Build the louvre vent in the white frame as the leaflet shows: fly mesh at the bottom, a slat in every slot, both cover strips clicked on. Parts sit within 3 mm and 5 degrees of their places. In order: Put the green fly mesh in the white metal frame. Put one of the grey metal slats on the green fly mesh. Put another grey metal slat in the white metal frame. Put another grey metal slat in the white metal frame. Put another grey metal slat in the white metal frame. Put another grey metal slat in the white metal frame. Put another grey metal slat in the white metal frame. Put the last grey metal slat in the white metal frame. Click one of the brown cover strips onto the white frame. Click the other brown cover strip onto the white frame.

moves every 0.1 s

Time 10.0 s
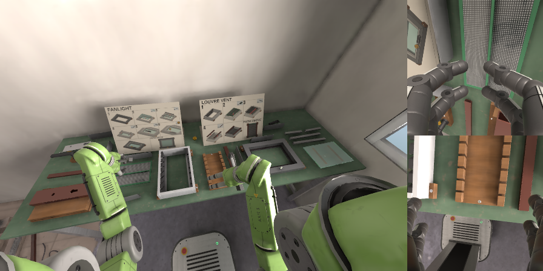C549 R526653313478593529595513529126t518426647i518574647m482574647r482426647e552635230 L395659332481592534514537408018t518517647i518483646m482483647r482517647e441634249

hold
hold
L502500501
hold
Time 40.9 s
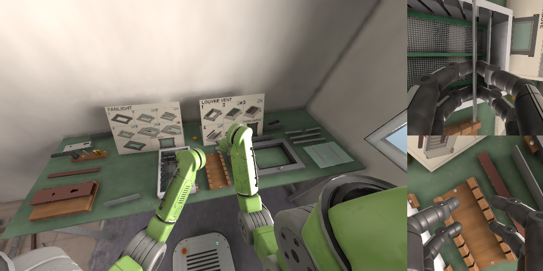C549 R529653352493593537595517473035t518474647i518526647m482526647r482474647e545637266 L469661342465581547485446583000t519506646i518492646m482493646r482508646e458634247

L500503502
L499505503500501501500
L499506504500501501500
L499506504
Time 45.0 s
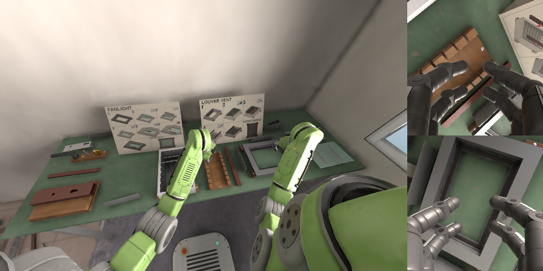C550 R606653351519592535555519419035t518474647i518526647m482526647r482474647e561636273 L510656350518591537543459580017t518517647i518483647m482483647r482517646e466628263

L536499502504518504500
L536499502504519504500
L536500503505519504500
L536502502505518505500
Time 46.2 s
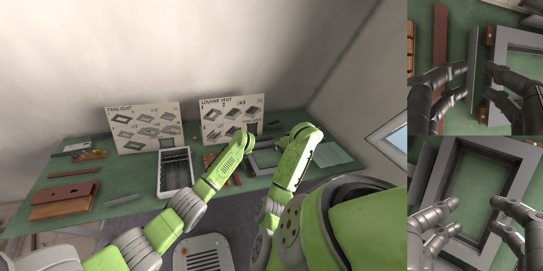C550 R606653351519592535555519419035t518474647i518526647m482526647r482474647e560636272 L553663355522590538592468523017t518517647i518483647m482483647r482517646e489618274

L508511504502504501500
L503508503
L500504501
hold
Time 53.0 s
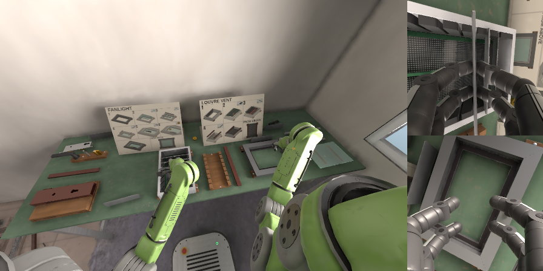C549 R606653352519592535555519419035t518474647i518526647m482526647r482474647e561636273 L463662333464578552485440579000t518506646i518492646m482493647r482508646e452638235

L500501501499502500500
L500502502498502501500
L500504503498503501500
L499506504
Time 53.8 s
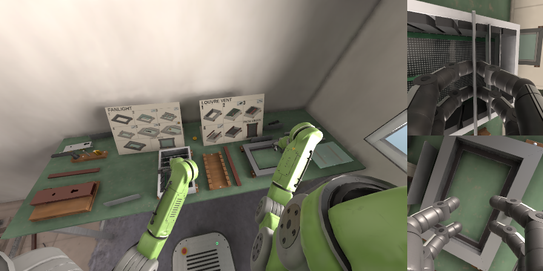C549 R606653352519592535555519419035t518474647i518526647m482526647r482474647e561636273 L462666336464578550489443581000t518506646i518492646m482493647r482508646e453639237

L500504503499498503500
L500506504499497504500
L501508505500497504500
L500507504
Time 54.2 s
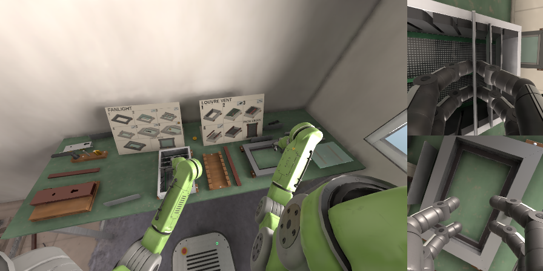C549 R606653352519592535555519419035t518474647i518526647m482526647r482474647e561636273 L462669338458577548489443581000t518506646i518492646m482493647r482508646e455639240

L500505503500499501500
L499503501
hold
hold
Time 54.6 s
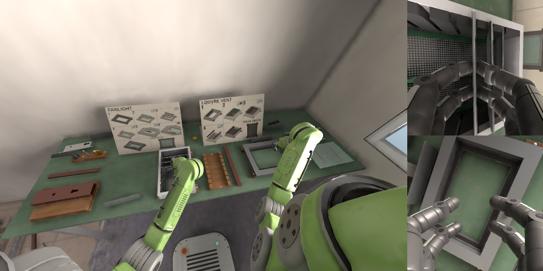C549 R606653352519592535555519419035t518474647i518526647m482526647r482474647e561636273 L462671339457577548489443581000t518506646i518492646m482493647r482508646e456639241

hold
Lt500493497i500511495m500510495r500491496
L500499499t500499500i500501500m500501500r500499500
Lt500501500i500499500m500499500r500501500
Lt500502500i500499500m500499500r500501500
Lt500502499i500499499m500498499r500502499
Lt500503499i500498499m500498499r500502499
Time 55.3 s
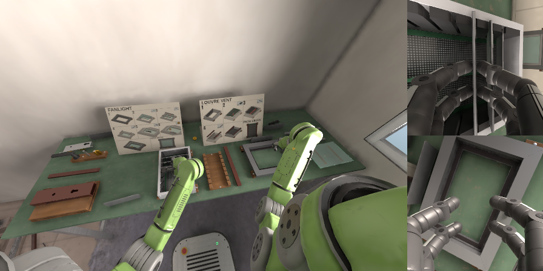C549 R606653352519592535555519419035t518474647i518526647m482526647r482474647e561636273 L462671339457577548489443581003t518509647i518489647m482491647r482510647e456639241

Lt500505500i500495500m500495500r500505500
hold
Lt500503500i500498500
hold
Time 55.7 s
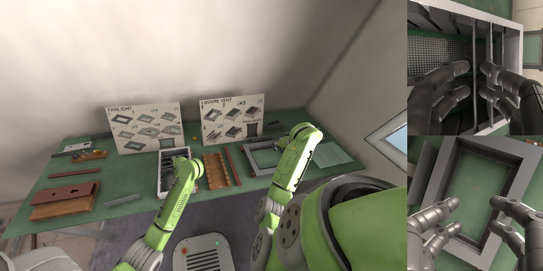C549 R606653352519592535555519419035t518474647i518526647m482526647r482474647e561636273 L462671339457577548489443581012t518514647i518485646m482486647r482514646e456639241

Lt500501500
L499499498
L499497497
L500494495
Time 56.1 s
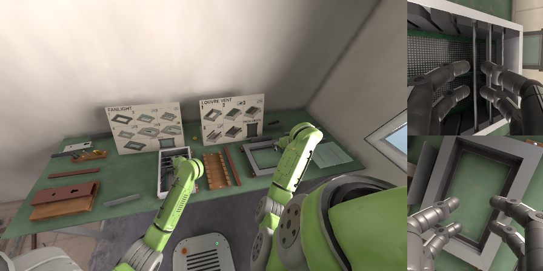C549 R606653352519592535555519419035t518474647i518526647m482526647r482474647e561636273 L462670338457577548489443581013t518514646i518486646m482486647r482515647e455639241

L501491494499501499500
L502488493498502497500
L503487494497502493500
L504488497495503490500
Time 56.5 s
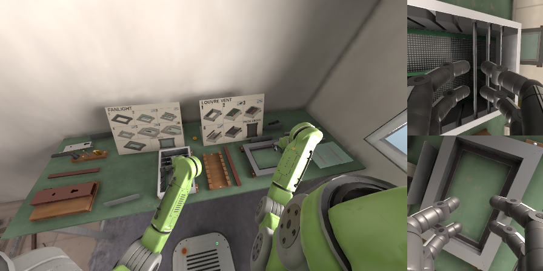C549 R606653352519592535555519419035t518474647i518526647m482526647r482474647e561636273 L464665336464581546487446583013t518514646i518486646m482486647r482515647e455638241

L504490500494504487500
L504492504494505485500
L505493507494506485500
L507493510495505487500
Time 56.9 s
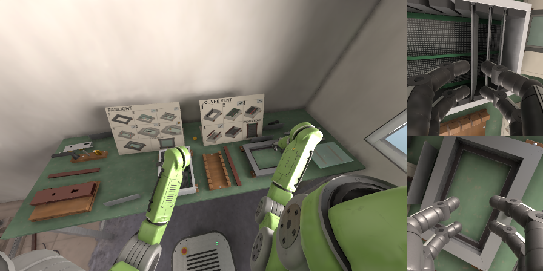C549 R606653352519592535555519419035t518474647i518526647m482526647r482474647e561636273 L467663339485590541484457589013t518514646i518486646m482486647r482515647e455636244

L508493513497503490500
L508496515498502494500
L508500515
L507502514
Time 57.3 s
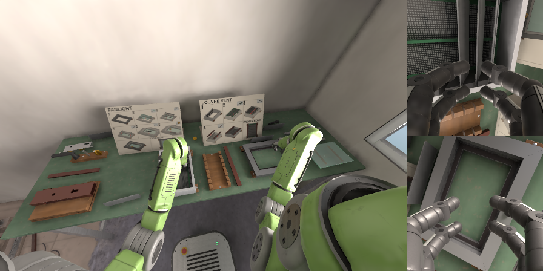C550 R606653352519592535555519419035t518474647i518526647m482526647r482474647e561636273 L471662345492592538483461590013t518514646i518486646m482486647r482515647e456634252

L505503510
L503504505
L501503502
L500502500
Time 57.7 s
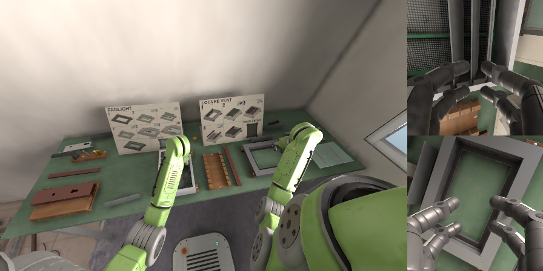C550 R606653351519592535555519419035t518474647i518526647m482526647r482474647e561636273 L472663348492592538483461590013t518514646i518486646m482486647r482515647e457634254

L500500499500500499500
hold
hold
R501499493500502500500 L499497499
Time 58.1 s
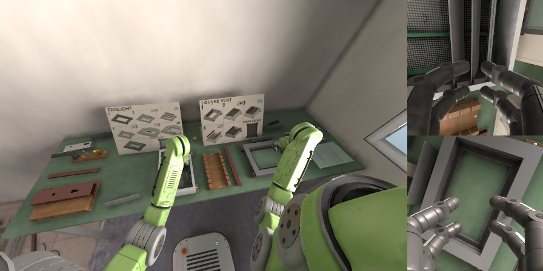C550 R606653351519592535555519419035t518474647i518526647m482526647r482474647e561636273 L472663348493592538483461590013t518514646i518486646m482486647r482515647e457634255

R503499484500503500500 L499495499500501498500t500503500i500498500m500497499r500502500
R505499473499505500500 L498493499501501496500
R507499464499508501500 L498493498501501494500t500502500m500498500
R510499454499510501500 L498493498500501493500
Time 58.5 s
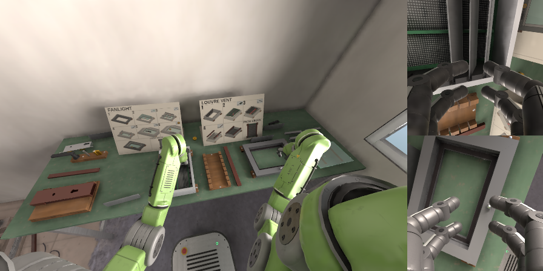C550 R608653342521592533549519415035t518474647i518526647m482526647r482474647e559637267 L472661348498592539482461590017t518517646i518484646m482483646r482516647e456634254

R512499449498511501500 L498494499500502493500
R511500451498510501500 L498496499500502494500
R509500459498509501500 L499498499500501496500
R507500470498507501500
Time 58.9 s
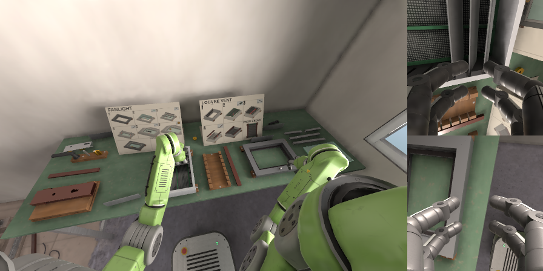C549 R613653321525593528535518408035t518474647i518526647m482526647r482474647e555638258 L472660348507592539481463591017t518517646i518484646m482483647r482517647e455634255

R505500480499505500500 L500500500501500499500
R503500489
R501499495499501500500
hold
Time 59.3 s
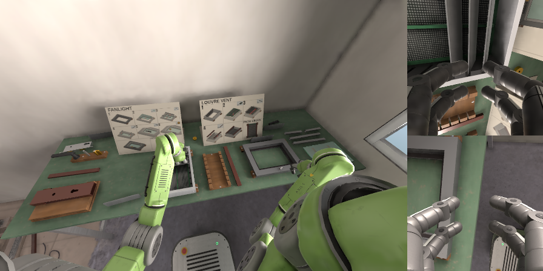C549 R615653317525593526532517407035t518474647i518526647m482526647r482474647e553638256 L472660348507592539480463591017t518517646i518484646m482483647r482517647e455634254

hold
R499500499
hold
R499500499
R499500499
hold
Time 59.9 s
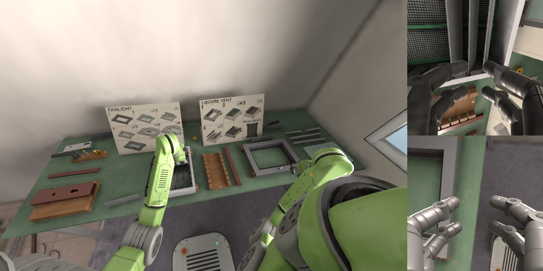C549 R615653317525593526532517407035t518474647i518526647m482526647r482474647e553638256 L472660348507592539480463591017t518517646i518484646m482483647r482517647e455634254

hold
hold
B504504504
B512511510
B521520518
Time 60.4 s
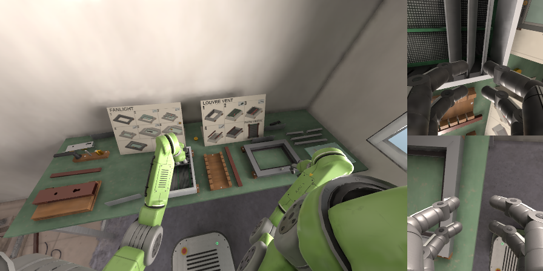C549 R614654318525593526532517407035t518474647i518526647m482526647r482474647e551638257 L471659349507592540481462590017t518517646i518484646m482483647r482517647e453634256

B528528525
L494502503499500499500 B534535532
B540541537
B544545540
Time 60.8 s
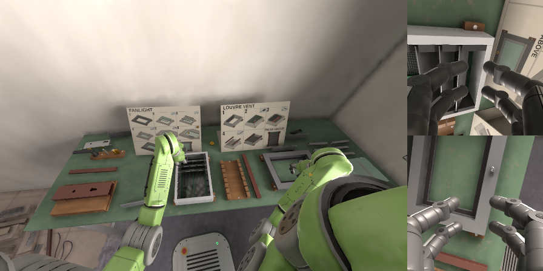C549 R614653317525593526532517407035t518474647i518526647m482526647r482474647e552638256 L471660348507592539480463591017t518517646i518484646m482483647r482517647e454634254

B546547542
B547548543
B547548544
B545547542
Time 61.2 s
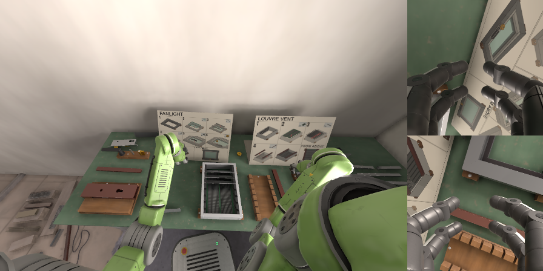C550 R614653317525593525532517407035t518474647i518526647m482526647r482474647e550638258 L472660348507592539480463591017t518517646i518484646m482483647r482517647e451634255

B541543538
B536537533
B530530528
B523523521
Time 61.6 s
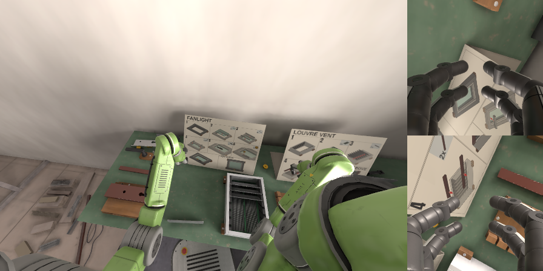C550 R615653316526593525532517407035t518474647i518526647m482526647r482474647e555638254 L473660347508592539480463591017t518517646i518484646m482483647r482517647e457634253

B515515514
hold
hold
hold
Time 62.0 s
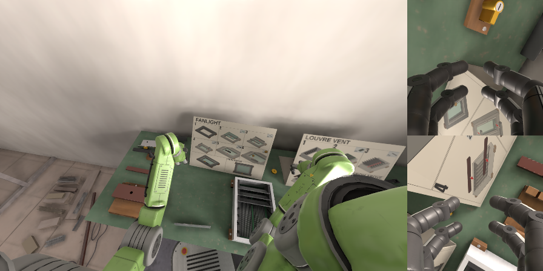C550 R615653316526593525532517407035t518474647i518526647m482526647r482474647e555638255 L473660347508592539480463591017t518517646i518484646m482483647r482517647e456634253

hold
hold
hold
hold
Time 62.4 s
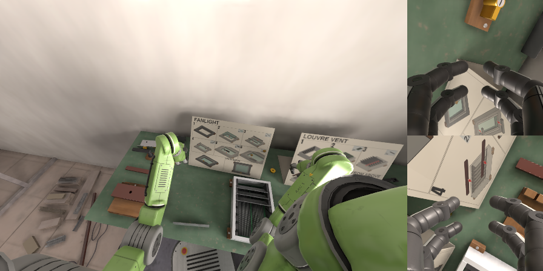C549 R614654317525593526532517407035t518474647i518526647m482526647r482474647e553638256 L472660348507592539480463591017t518517646i518484646m482483647r482517647e454634255

hold
hold
hold
hold
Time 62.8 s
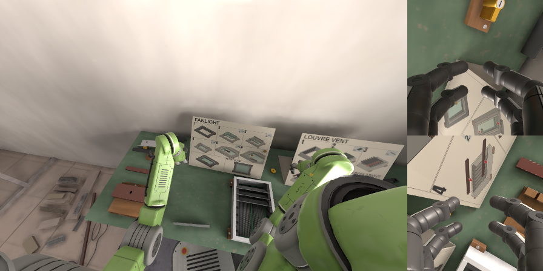C549 R615653317525593526532517407035t518474647i518526647m482526647r482474647e553638256 L472660348507592539480463591017t518517646i518484646m482483647r482517647e455634254

L497499506500501501500
L493499514501502502500
L488497523502503503500
L485496532502505504500
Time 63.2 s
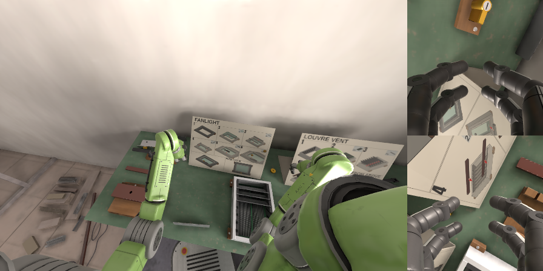C549 R615653317525593526532517407035t518474647i518526647m482526647r482474647e554638256 L470659354506592540484462591017t518517646i518484646m482483647r482517647e455633259

L482496541502506506500
L479498548502507508500
L478500551503507510500
L478503551502506511500
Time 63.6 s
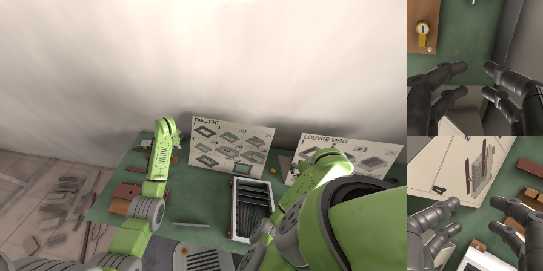C549 R615653317525593526532517407035t518474647i518526647m482526647r482474647e553638256 L463659371501591541495459591017t518517646i518484646m482483647r482517647e455627275

L479508548502506511500
L481511544501505510500
L484513535501504508500
L488513527501503506500
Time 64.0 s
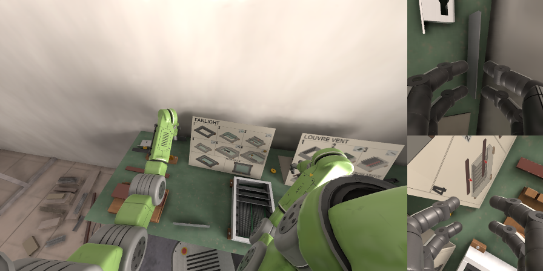C550 R615653317525593526532517407035t518474647i518526647m482526647r482474647e553638255 L454663390491591541509460591017t518517646i518484646m482483647r482517647e454619290

L493512516
L497509508
L499505502
L499501499
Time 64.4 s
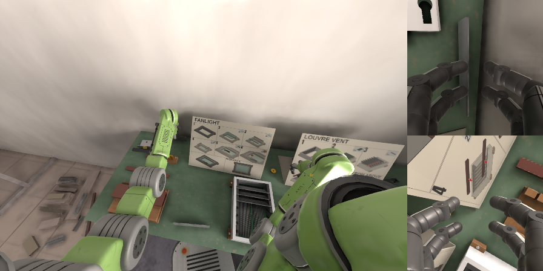C550 R615653317525593526532517407035t518474647i518526647m482526647r482474647e553638255 L451668397488590541512460591017t518517646i518484646m482483647r482517647e454616294

hold
hold
L499501499
L499504499
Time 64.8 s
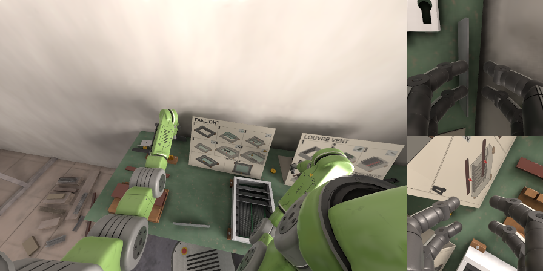C550 R615653317525593526532517407035t518474647i518526647m482526647r482474647e553638255 L451668397488590542512459591017t518517646i518484646m482483647r482517647e454617294

L499508499501500501500
L499512499
L500514499
L500513499
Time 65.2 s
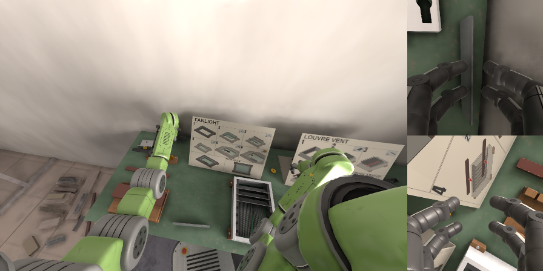C550 R615653317525593526532517407035t518474647i518526647m482526647r482474647e553638255 L451673397487590542512459590017t518517646i518484646m482483647r482517647e454618293

L500513499
L499512499t500497500i500502500m500503500r500497500
L499510499t500495500i500504500m500505500r500495500
L499506498m500505500
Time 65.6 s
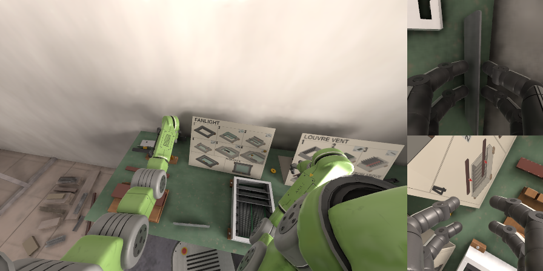C550 R615653317525593526532517407035t518474647i518526647m482526647r482474647e553638255 L451678397488590542512459590013t518514646i518485646m482485647r482515647e454619293

L499502498t500495500i500504500m500505500r500495500
Lt500495500i500504500m500505500r500495500
Lt500495500i500504500m500505500r500495500
Lt500495500i500504500m500506500r500495500
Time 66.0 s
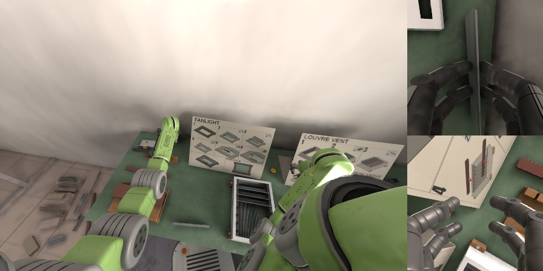C550 R615653317525593526532517407035t518474647i518526647m482526647r482474647e553638255 L451679397488590543512459590004t518509647i518489646m482490647r482510647e454619293

Lt500499500i500501500m500502499r500498499
L500497499t500495497i500508496m500509495r500491496
L500494498t500491495i500516492m500516491r500484492
L499486495t500487493i500519490m500520489r500480490
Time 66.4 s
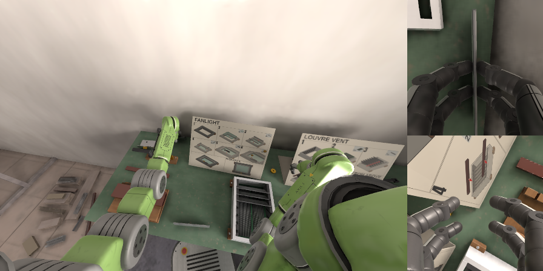C550 R615653317525593526532517407035t518474647i518526647m482526647r482474647e553638255 L451678397488590543512459590000t518507646i518491646m482492646r482508646e454619293

L498479491t500488494r500481490
L498469486
L498464480
L498463473499500499500
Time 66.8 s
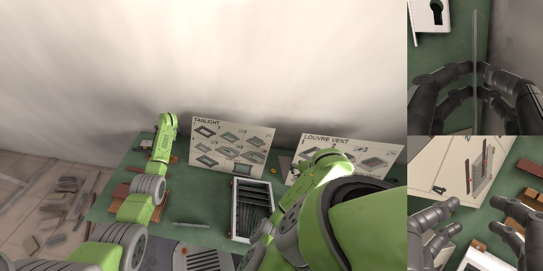C550 R615653317525593526532517407035t518474647i518526647m482526647r482474647e553638255 L451667392488589543512458590000t518506646i518491645m482492646r482507646e454621288

L499468466499501499500
L500475458498502499500
L501483452498502498500
L502490447498503498500
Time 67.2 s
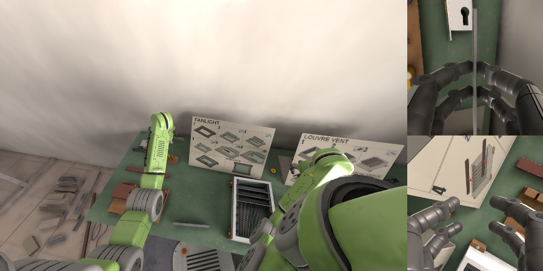C550 R615653317525593526532517407035t518474647i518526647m482526647r482474647e553638255 L451656375490590543513459590000t518506646i518491645m482492646r482507646e453625276

L503495445498504498500
L506497450498505497500
L508498458498505497500
L509500470497506498500
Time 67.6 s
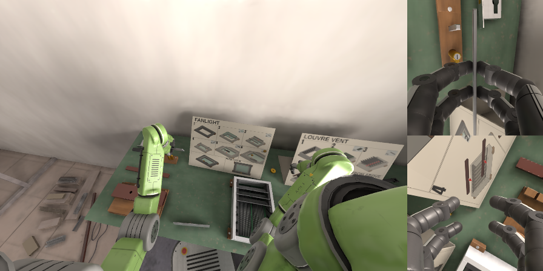C549 R615653317525593526532517407035t518474647i518526647m482526647r482474647e554638256 L453654357496591542517459590000t518506646i518491645m482492646r482507646e452631260

L509502481498506498500
L508502492499505498500
L506502498499504499500
L503501501499503499500
